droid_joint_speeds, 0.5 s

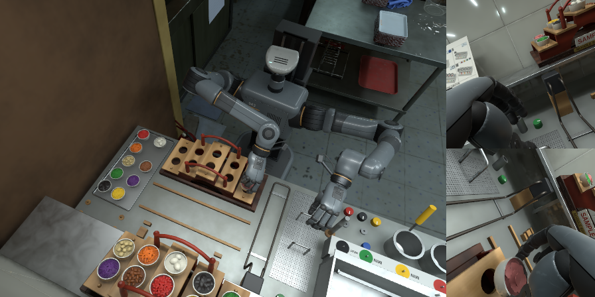R joints 125 40 -86 109 82 -81 68, 510 94 907, 18 -30 -94, 92 39 5, 32, tips 16 13 124, 26 79 125, 6 44 66, -13 42 59. L joints 130 118 -105 108 -88 50 -145, 551 346 980, 44 -19 -88, -89 -21 -41, 36, tips 17 -20 124, 26 -73 125, 6 -73 125, -15 -73 121. Torso joints 347. Base. Camera 980 220 1869, -49 -25 -84, -49 87 3

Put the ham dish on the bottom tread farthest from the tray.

[-0.07, 0.00, -0.02, 0.06, -0.05, 0.05, 0.08, 0.82, 0.000, 0.000, 0.000, 0.000, 0.000, 0.000, 0.000, 0.000, 0.000, 0.000, 0.000, 0.000, 0.00, 0.00, 0.00, 0.00, 0.00, 0.00, 0.00, 0.62, 0.000, 0.000, 0.000, 0.000, 0.000, 0.000, 0.000, 0.000, 0.000, 0.000, 0.000, 0.000, 0.000, 0.000, 0.000, 0.000]
